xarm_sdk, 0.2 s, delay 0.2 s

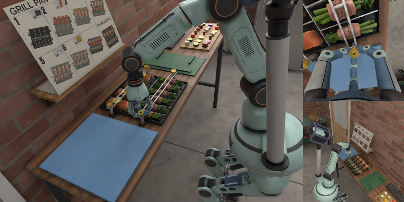R 410 180 68, 0 0 -100, -61 79 0, 20, tips 0 -18 146, 18 9 146, -14 9 146. Base. Camera 47 810 692, 34 -71 -62, -93 -36 -10
arm.set_servo_cartesian([409.9, 180.1, 68.4, 179.9, 0.1, -142.3])
arm.set_gripper_position(123)
arm.move_thumb(0.0, -17.6, 145.9)
arm.move_index(17.5, 9.4, 146.3)
arm.move_middle(-14.4, 9.4, 146.4)
base.move(0.0, 0.0, 0.0)

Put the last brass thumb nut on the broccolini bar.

arm.set_servo_cartesian([409.2, 178.4, 69.4, 180.0, 0.1, -197.4])
arm.set_gripper_position(32)
arm.move_thumb(0.0, -3.4, 138.9)
arm.move_index(-3.6, -2.2, 134.3)
arm.move_middle(4.0, -0.6, 135.9)
base.move(0.0, 0.1, 0.0)
